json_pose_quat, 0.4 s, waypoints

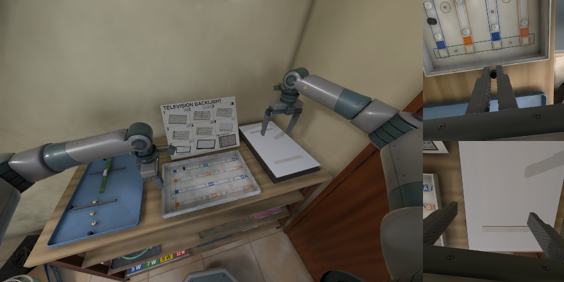R 660 -415 173, 0 0 -100, 0 -100 0, 128. L 499 159 77, 0 0 -100, -99 -12 0, 11. Base. Camera 140 -12 610, 75 -10 -66, -14 -99 0
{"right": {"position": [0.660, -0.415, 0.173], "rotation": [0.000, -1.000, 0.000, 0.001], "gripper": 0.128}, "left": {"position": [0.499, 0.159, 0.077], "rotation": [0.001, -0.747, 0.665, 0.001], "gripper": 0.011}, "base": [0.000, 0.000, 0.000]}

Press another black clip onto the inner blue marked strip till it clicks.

{"right": {"rotation": [0.000, -1.000, 0.000, 0.000]}, "left": {"position": [0.498, 0.058, 0.067], "rotation": [-0.004, -0.746, 0.666, 0.000], "gripper": 0.000}, "base": [0.000, 0.001, 0.000]}
